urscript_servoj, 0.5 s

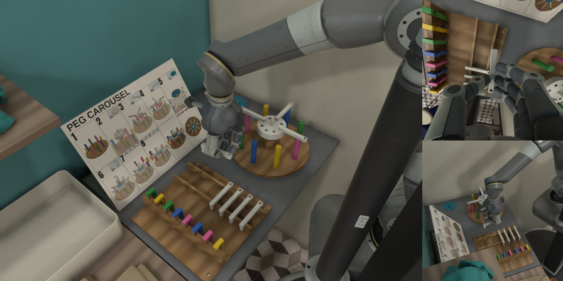R joints -58 13 11 111 -21 65 69, 238 445 160, 1 2 -100, 96 -28 0, 6, tips 0 -16 175, 30 13 177, 0 13 178, -30 12 178. Torso joints 678. Base. Camera -388 292 847, 68 20 -71, 24 -97 -4
servoj([-1.0178, 0.2335, 0.1930, 1.9334, -0.3591, 1.1275, 1.2077])
rq_move(246)
set_thumb([0.000, -0.016, 0.175])
set_index([0.030, 0.013, 0.177])
set_middle([0.000, 0.013, 0.178])
set_ring([-0.030, 0.012, 0.178])
set_torso([0.678])
set_base([0.000, 0.000, 0.0000])

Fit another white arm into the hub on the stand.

servoj([-1.0030, 0.2322, 0.0133, 1.9023, -0.3572, 1.2491, 1.9805])
rq_move(255)
set_thumb([0.000, 0.014, 0.159])
set_index([0.030, -0.002, 0.171])
set_middle([0.000, -0.003, 0.171])
set_ring([-0.030, -0.004, 0.171])
set_base([0.000, 0.000, 0.0006])
